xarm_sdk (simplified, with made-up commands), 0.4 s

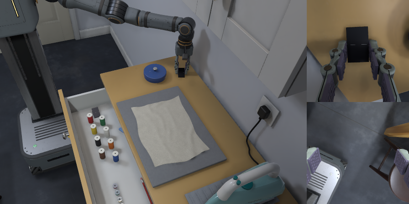R 488 -199 820, 32 19 -93, 42 -91 -4, 106. L 437 709 871, 9 -4 -99, -40 -92 0, 31. Camera 1310 167 1739, -62 28 -74, 38 92 3
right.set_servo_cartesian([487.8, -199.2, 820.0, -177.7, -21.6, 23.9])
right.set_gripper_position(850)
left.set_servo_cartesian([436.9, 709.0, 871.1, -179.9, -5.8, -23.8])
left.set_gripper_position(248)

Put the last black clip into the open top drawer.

right.set_servo_cartesian([487.7, -199.2, 820.0, -177.6, -21.7, 23.9])
left.set_servo_cartesian([437.7, 707.7, 880.5, -179.9, -5.9, -23.8])
left.set_gripper_position(2)
